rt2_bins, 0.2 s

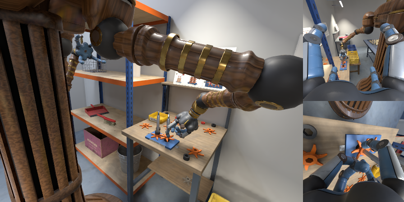R 467 -298 67, -8 47 -88, 61 72 33, 5, tips 0 23 146, 47 0 179, 0 47 179, 27 1 109. L 299 303 550, -6 -100 4, -74 7 67, 195, tips 0 110 179, 110 0 179, 0 -110 179, -110 0 179. Base. Camera -200 -653 495, 74 61 -28, 65 -76 4

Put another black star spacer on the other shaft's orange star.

0 125 104 126 128 128 167 252 128 128 128 128 128 128 128 128 128 128 128 128 128 128 128 128 128 128 0 128 128 128 128 128 128 128 128 128 128 128 128 128 128 128
